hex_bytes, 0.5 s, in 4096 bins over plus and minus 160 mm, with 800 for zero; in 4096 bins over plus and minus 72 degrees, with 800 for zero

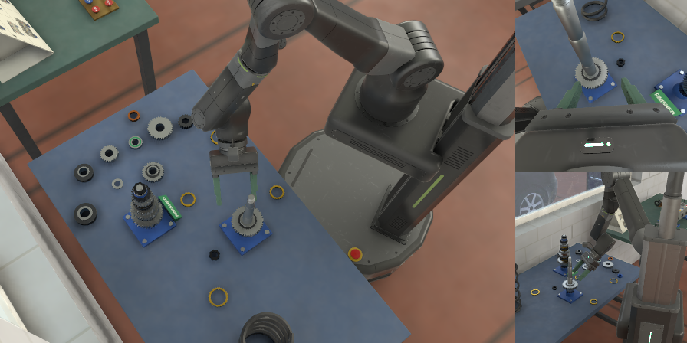R 44 1286 505, 10 71 -70, -99 0 -14, 75. Base. Camera 1397, 7 91 41, 100 -7 0

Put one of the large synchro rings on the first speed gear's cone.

AACB84A3B84E7FC7A8762800800800
